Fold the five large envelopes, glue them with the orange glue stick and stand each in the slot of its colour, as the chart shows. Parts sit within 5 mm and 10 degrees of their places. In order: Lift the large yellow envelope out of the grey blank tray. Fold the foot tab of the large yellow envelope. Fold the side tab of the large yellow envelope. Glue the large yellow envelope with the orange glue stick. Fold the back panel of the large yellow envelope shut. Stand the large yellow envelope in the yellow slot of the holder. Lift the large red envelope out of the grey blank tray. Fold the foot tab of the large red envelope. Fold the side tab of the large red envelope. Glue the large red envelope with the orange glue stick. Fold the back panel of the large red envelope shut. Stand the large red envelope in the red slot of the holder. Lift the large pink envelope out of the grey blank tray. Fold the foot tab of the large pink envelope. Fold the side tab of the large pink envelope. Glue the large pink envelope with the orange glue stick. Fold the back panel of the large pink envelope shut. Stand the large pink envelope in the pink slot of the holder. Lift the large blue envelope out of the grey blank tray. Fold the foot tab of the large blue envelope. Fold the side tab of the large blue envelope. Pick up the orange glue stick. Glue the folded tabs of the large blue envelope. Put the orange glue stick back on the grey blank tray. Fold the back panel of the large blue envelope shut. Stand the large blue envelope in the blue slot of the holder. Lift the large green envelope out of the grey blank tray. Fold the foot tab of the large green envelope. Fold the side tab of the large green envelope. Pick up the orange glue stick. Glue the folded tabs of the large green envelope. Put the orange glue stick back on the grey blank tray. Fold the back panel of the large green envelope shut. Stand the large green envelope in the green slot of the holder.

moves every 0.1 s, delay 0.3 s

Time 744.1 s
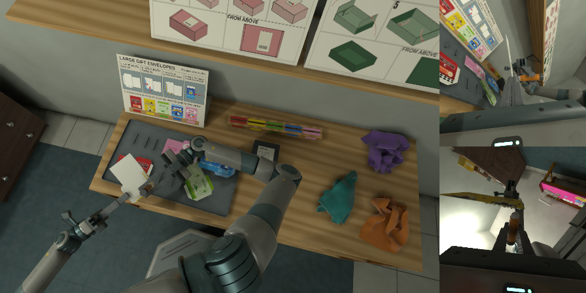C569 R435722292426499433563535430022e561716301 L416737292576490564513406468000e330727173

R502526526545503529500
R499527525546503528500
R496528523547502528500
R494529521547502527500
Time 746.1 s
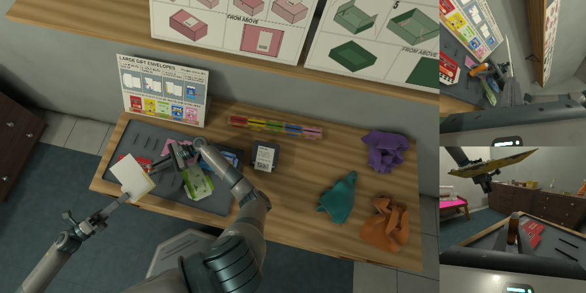C569 R422769323410525463463504593022e536741282 L416737292576489564513406468000e330727173

R501501499
hold
hold
hold
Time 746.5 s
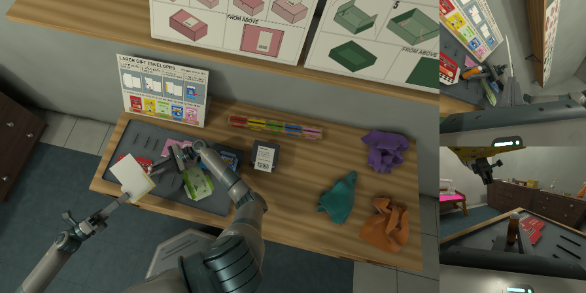C569 R421775323410526464463500593039e533742281 L416737292576489564513406468000e330726173

hold
hold
hold
R501499500
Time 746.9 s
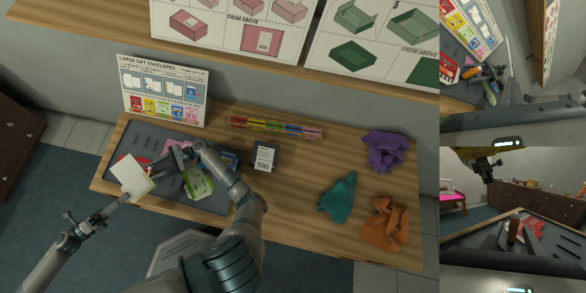C569 R421775323410526464463499593055e533742281 L416737292576489564513406468000e330727173

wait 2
R516489506
R531479511499500500500
R540470515496500499500
R539465515490500497500
R527460512478499493500
R515457510467499489500
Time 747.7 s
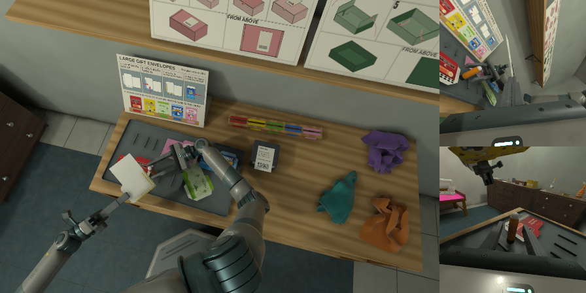C569 R425772324410526464463500593055e537741282 L416737292576489564513406468000e330727173

R503456507459498485500
R497458505456498483500
R491461502455497481500
R487465501456497480500
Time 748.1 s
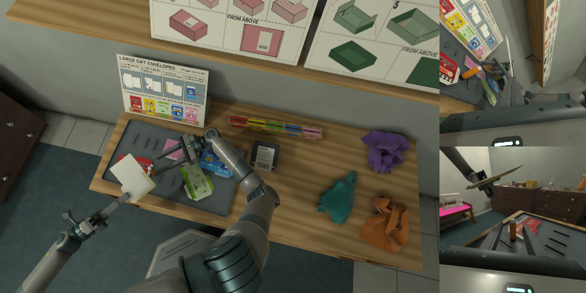C569 R435760329412524459463521591055e544735288 L416737292576490564513406468000e330727173

R482469499457496478500e472488530
R476474495459496479500e468491525
R467483484469496483500e469499514
R458492471481498489500
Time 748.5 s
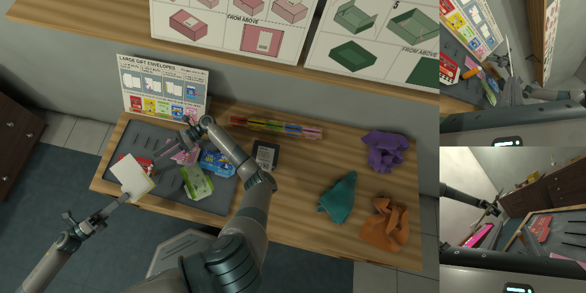C569 R433748331418518446471568567055e540729299 L416737292576489564513406468000e330727173

R451499461491499495500
R450498456
R466482461
R486465468500500500500
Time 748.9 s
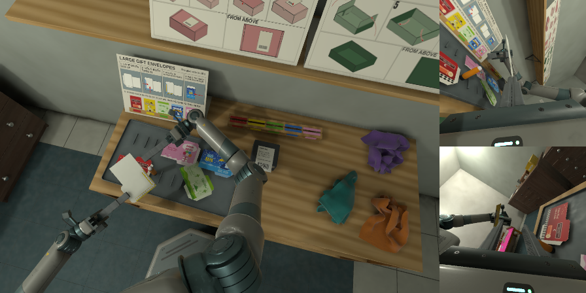C569 R423741327423511437485593535055e531727305 L416737292576490564513406469000e330727173

R506460472
R519468470
R530487466
R538503467
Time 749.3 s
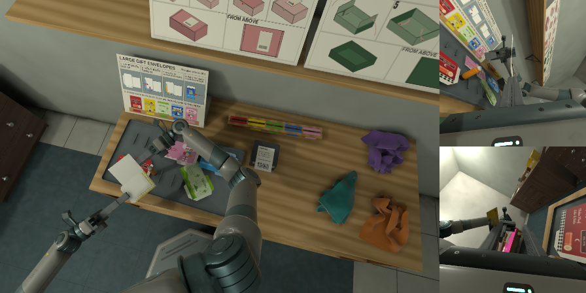C569 R410737314424511436487594532054e527731302 L416737292576489564513406468000e330727173

R543512481
R543514498
R532510507
R518506506500499500460
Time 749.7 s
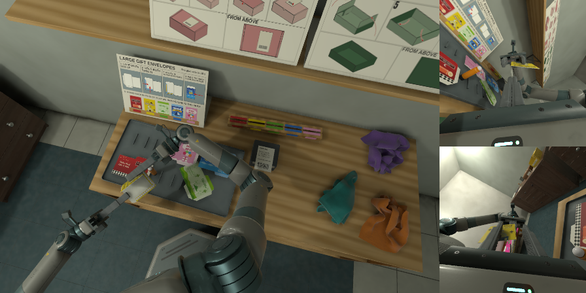C569 R418731304423511437487594532055e539731297 L416737292576489564513406468000e330727173

R506501502500499500460
R502500500500500500460
R501499499500500500481
hold
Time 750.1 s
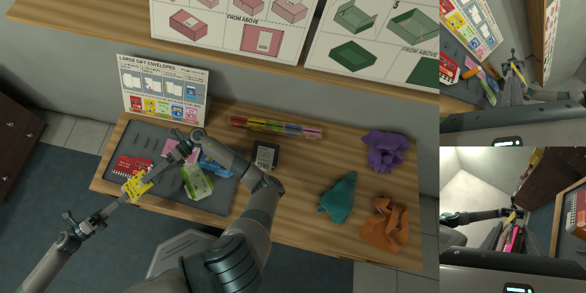C569 R429735304423511437487594532050e548730294 L416737292576490564513406469000e330727173

hold
hold
hold
hold
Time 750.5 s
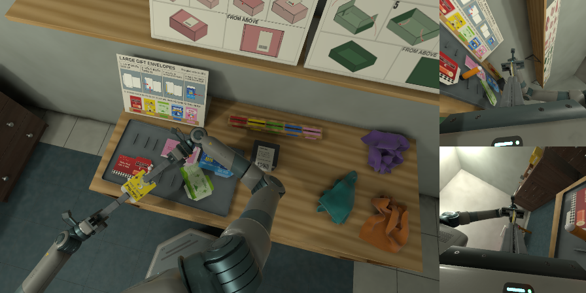C569 R430735304424510436487594531002e548729294 L416737292576490564514406468000e330727173

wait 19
R500499500501500500528
hold
hold
R501499499500500500500
R497502490500500500506
R491506475
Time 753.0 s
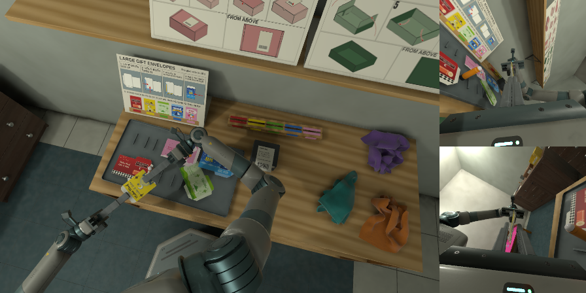C569 R430735304424511436486594532030e548729294 L416737292576490564513406468000e330727173

R485510461500500500506e496514480
R481512452
R483510458
R490506473
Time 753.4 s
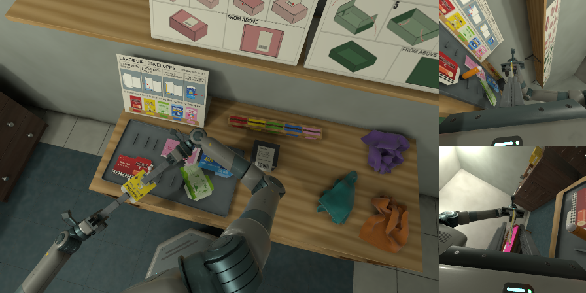C569 R429735302424511436487594532036e548730293 L416737292576490564513406469000e330727173

hold
R499500496
hold
hold
